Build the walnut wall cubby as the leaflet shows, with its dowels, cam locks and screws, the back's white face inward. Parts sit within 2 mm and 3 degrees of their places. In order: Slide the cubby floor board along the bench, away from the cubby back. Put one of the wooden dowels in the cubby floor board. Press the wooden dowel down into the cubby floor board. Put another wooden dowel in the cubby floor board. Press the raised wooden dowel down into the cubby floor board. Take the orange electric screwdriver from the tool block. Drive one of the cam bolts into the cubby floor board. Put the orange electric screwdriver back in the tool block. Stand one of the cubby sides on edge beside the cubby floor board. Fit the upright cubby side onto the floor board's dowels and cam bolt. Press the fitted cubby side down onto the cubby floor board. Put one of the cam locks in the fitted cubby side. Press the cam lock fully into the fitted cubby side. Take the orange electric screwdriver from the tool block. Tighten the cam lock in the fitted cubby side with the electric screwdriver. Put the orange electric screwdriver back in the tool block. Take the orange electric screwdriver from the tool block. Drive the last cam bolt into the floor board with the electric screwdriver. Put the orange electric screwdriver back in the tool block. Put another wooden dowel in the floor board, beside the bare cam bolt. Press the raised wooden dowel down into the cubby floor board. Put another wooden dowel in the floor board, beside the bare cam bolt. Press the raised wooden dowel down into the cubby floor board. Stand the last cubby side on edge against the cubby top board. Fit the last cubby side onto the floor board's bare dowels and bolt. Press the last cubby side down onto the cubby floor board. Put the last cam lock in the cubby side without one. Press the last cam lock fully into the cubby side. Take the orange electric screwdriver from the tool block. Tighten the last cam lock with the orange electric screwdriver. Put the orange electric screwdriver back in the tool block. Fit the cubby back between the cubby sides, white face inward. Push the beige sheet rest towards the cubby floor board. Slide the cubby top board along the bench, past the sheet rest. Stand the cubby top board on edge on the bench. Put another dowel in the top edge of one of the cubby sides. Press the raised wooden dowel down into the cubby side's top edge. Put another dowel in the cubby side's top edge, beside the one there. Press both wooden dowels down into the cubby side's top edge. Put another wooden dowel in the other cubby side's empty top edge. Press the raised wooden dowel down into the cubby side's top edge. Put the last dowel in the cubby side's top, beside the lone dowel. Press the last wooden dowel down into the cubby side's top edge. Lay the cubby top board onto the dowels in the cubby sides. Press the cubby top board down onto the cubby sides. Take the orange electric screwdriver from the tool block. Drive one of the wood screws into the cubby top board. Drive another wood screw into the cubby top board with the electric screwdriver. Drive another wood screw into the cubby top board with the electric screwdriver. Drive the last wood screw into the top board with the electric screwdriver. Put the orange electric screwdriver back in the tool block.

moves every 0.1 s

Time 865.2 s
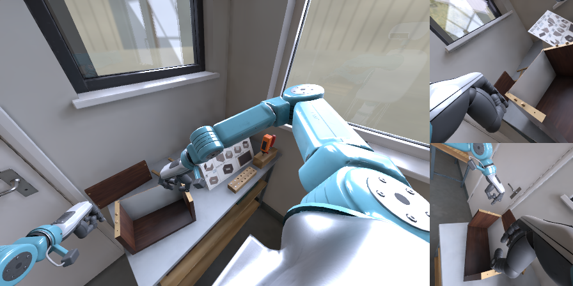C537 R469601324500600500401500515008t518531606i518564608m507544574e559538346 L402622306504596527519526405000t521456580i517452624m506456574e412603202 E456537

R520476527501489500500 L454499474493484496500
R518478523501490500500 L453499473493483497500
R514483517500492499500 L454500471493482497500
R510489512500495499500 L455500470493482497500
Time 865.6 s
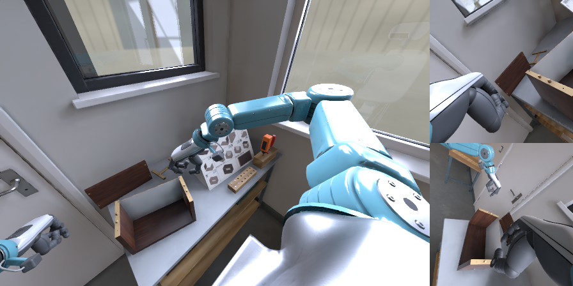C537 R476593333500600500400500502008t518531606i518564608m507544574e571536342 L383622294503598518544515411000t521456580i517452624m506456574e408600197 E456537

R505495506 L456500468493483497500
L457500467494483497500
L458500465494482498500
L460500463494482498500
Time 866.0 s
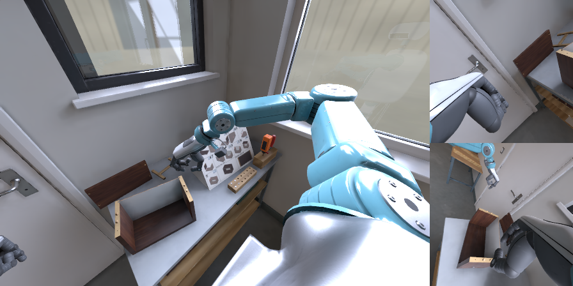C537 R477592334500600500400500501008t518531606i518564608m507544574e573536341 L365622279504599511565505424000t521456580i517452624m506456574e404597191 E456537

L461500462495482498500
R500500500 L462500461495481498500
L463500460495481499500
L465500459496482499500
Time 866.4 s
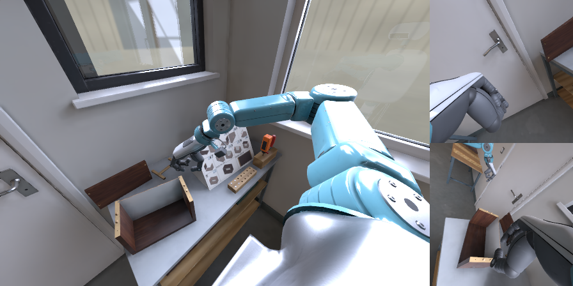C537 R477592334500600500400500501008t518531606i518564608m507544574e573536341 L351622264505600506581499442000t521456580i517452624m506456574e401594185 E456537

L467500458497482499500
L467500457496481499500
L469500457496481499500
L471500456497481500500
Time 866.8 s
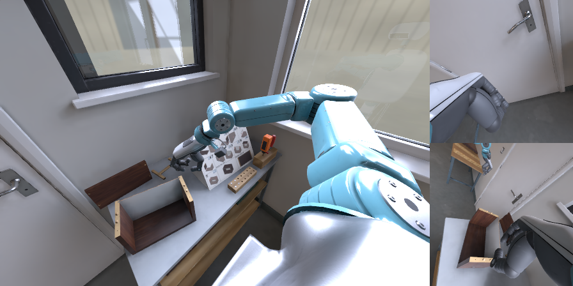C537 R477592334500600500400500501008t518531606i518564608m507544574e573536341 L336622243506600502595495469000t521456580i517452624m506456574e400592179 E456537

L472500455498481500500
L474500454498481500500
L476500454498481501500
L477500455498481501500
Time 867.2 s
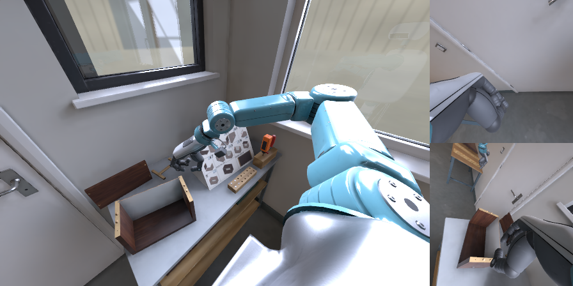C537 R477592334500600500400500501008t518531606i518564608m507544574e573536341 L325622224505600501600495497000t521456580i517452624m506456574e399590173 E456537

L479499454498481501500
L480499454498481501500e498492486
L482499454498481502500
L484498454498482502500
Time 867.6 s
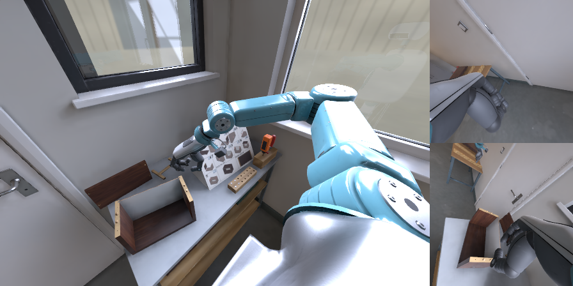C537 R477592334500600500400500501008t518531606i518564608m507544574e573536341 L317621204503600500597497524000t521456580i517452624m506456574e398587168 E456537

L486497456499482502500
L487497459499483502500
L490498468499487502500
L493498478499491502500
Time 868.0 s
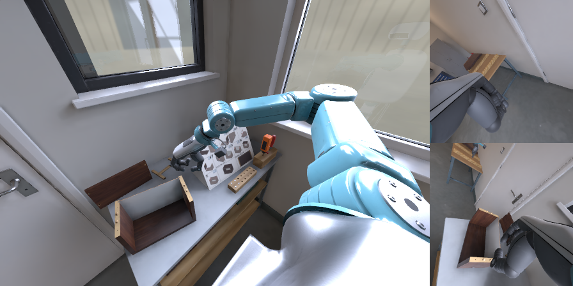C537 R477592334500600500400500501008t518531606i518564608m507544574e573536341 L313620190501600500590499543000t521456580i517452624m506456574e398584165 E456537

L497499489
L499500497500499500500
hold
hold
hold
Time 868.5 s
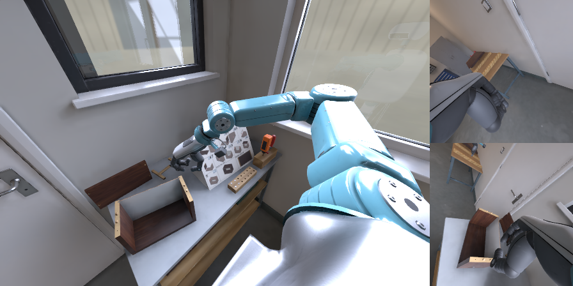C537 R477592334500600500400500501008t518531606i518564608m507544574e573536341 L312620187500600500588500547000t521456580i517452624m506456574e398584164 E456537

hold
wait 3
B500500498
B499502493
L501500500 B498504485
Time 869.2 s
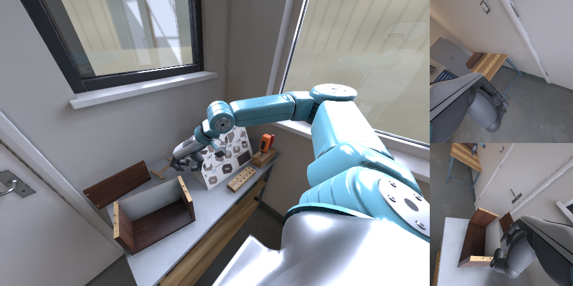C537 R477592334500600500400500501008t518531606i518564608m507544574e572536341 L312620187500600500588500547000t521456580i517452624m506456574e398584164 E456537

B498506476
B497508468
B496509460
B495511453
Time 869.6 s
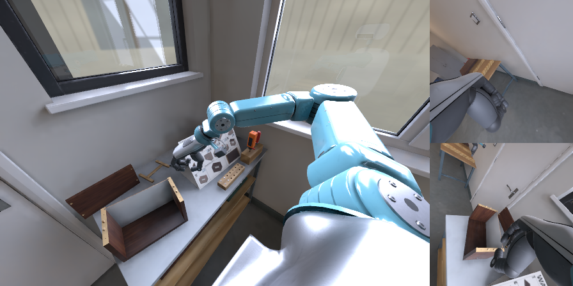C537 R477592334500600500400500501008t518531606i518564608m507544574e571536343 L312620187500600500588500547000t521456580i517452624m506456574e399584163 E456537

L500500500 B495513447
B495514441
R499500500 B494516435
B494517430
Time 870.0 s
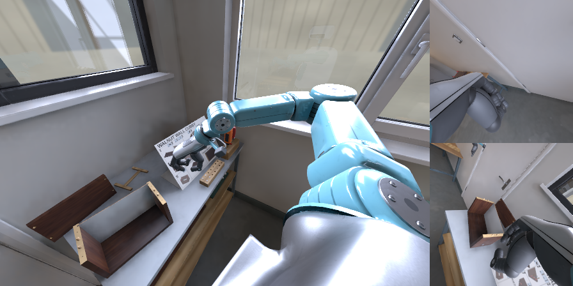C537 R477592334500600500400500501008t518531606i518564608m507544574e570536344 L312620187500600500588500547000t521456580i517452624m506456574e400584162 E456537

B493518426
B493519423
B493519420
B493520418
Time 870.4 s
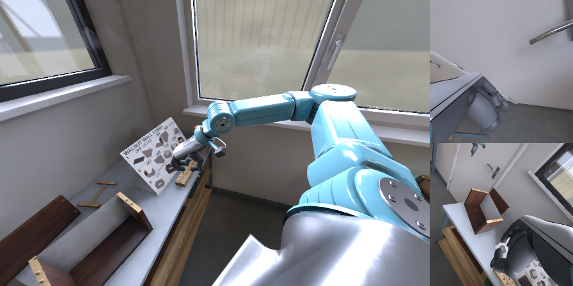C537 R477592334500600500400500501008t518531606i518564608m507544574e570536344 L312620187500600500588500547000t521456580i517452624m506456574e400584162 E456537

B493520418
B493520418
B493520418
B493519419
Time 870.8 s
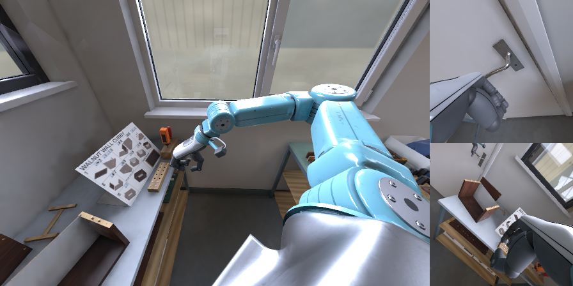C537 R477592334500600500400500501008t518531606i518564608m507544574e570536344 L312620187500600499588500547000t521456580i517452624m506456574e400584162 E456537

B493519422
B493518426
B493517430
B494516434
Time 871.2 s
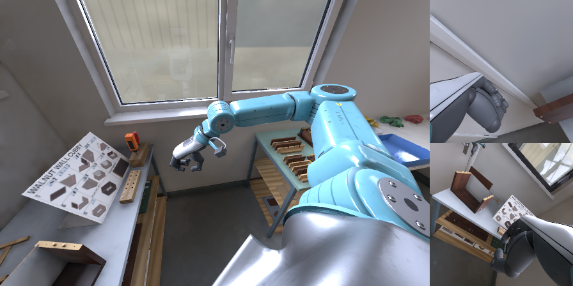C537 R477592334500600500400500501008t518531606i518564608m507544574e570536344 L312620187500600499588500547000t521456580i517452624m506456574e399584163 E456537

B495515439
B495513446
B495511452
B496509459
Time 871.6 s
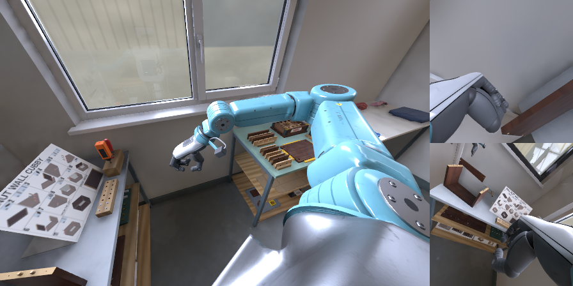C537 R477592334500600500400500501008t518531606i518564608m507544574e571536343 L312620187500600500588500547000t521456580i517452624m506456574e399584163 E456537

B497508467
B498506475
B498504482
B499502490
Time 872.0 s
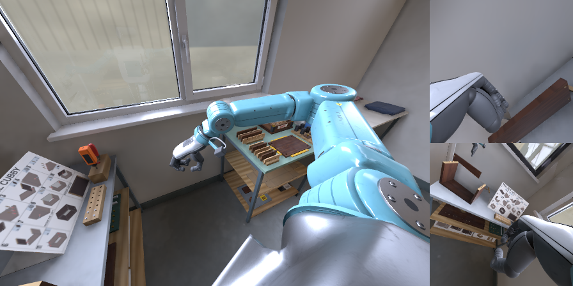C537 R477592334500600500400500501008t518531606i518564608m507544574e573536341 L312620187500600500588500547000t521456580i517452624m506456574e398584164 E456537

hold
hold
hold
hold
hold
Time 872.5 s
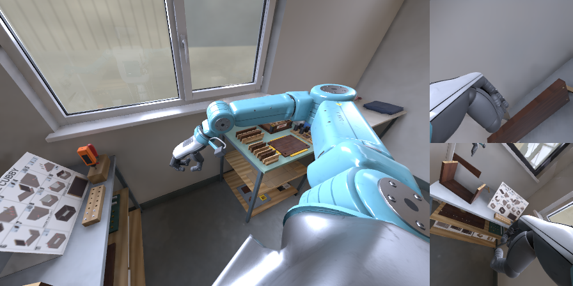C537 R477592334500600500400500501008t518531606i518564608m507544574e573536341 L312620187500600500588500547000t521456580i517452624m506456574e398584164 E456537

E505500
E522500
E547501
E576502
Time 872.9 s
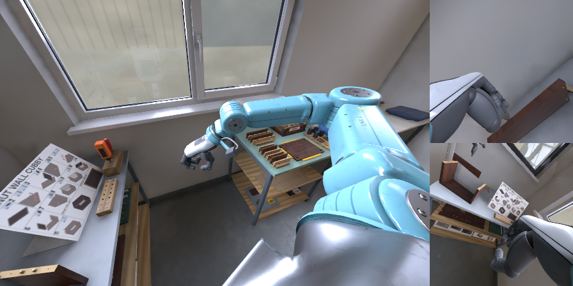C537 R490592336500600500401500513008t518531606i518564608m507544574e585536332 L308620209500600500593500536000t521456580i517452624m506456574e391584177 E462537

E604502
E629503
E648503
E661503
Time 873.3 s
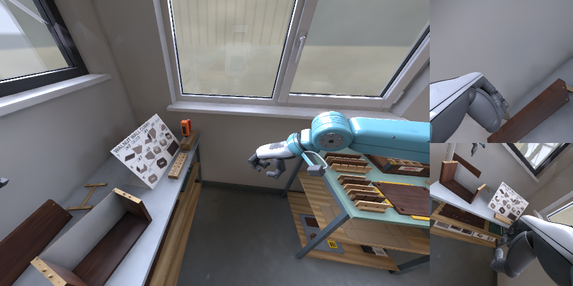C538 R548592326500600500423500563008t518531606i518564608m507544574e627536271 L327620314500600500598500481000t521456580i517452624m506456574e380584243 E494537

E667503
E665503
E657503
E642503
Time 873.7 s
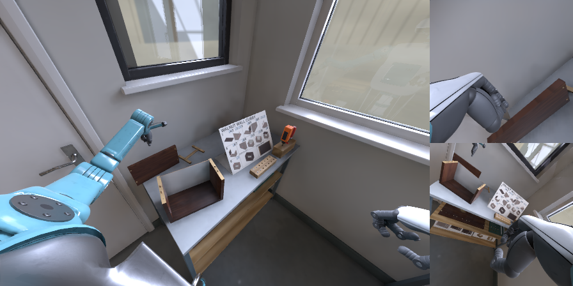C538 R600591271500600500483500598008t518531606i518564608m507544574e624536179 L425620407500600500562500422000t521456580i517452624m506456574e418584318 E535538

E621503
E595502
E565501
hold
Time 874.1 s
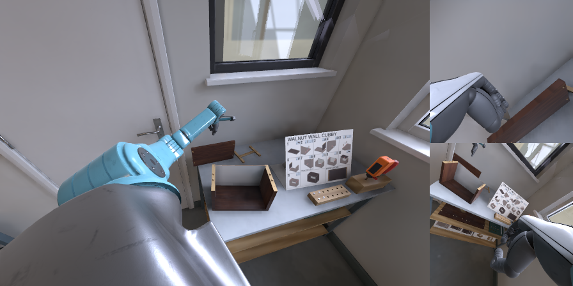C539 R608591229500600500523500597008t518531606i518564608m507544574e594536134 L501619422500600500526500404000t521456580i517452624m506456574e460583344 E558539

hold
hold
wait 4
Lt500500501i500498501
Lt500500514i499487504m500500508
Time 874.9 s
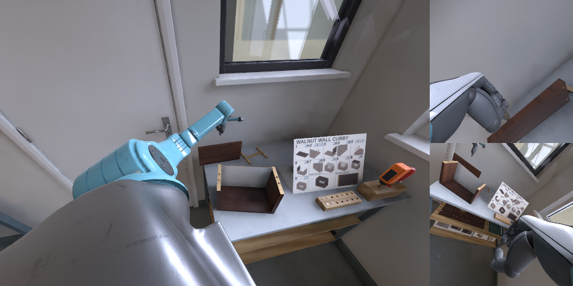C539 R608591226500600500526500597008t518531606i518564608m507544574e591536131 L507619422500600500523500403000t521456580i517451625m506456574e463583345 E560539

Lt498514535i500467504m499492528
Lt495541541i501458501m498466545
Lt495553527i504458496m498443539
Lt497540509i502473495m499454522
